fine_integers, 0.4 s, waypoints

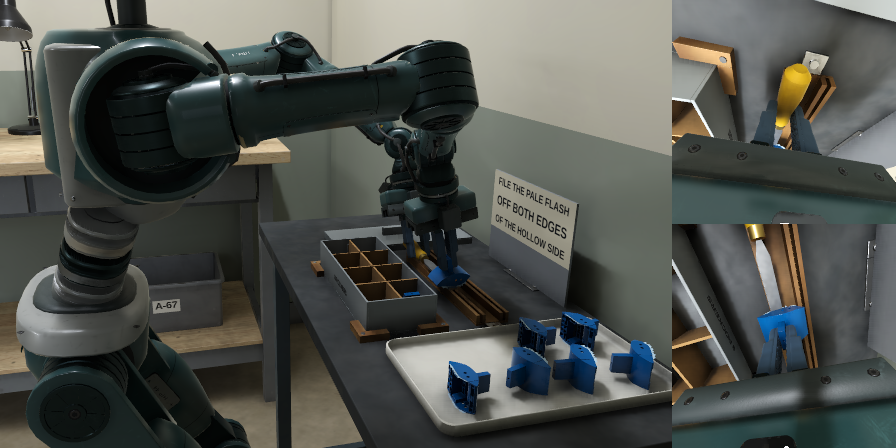R 513 -18 63, 21 5 -98, 98 -2 21, 8. L 519 118 33, 5 -37 -93, 100 -2 6, 18. Base. Camera 42 -955 451, 27 92 -30, 96 -28 1
51311,-1797,6300,21457,21172,2877,768,51891,11760,3339,20223,19556,-3317,1833,0,0,0

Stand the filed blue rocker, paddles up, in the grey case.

51262,-1715,6171,21464,21215,2870,0,51891,11755,2941,20249,19599,-3290,0,10,0,0
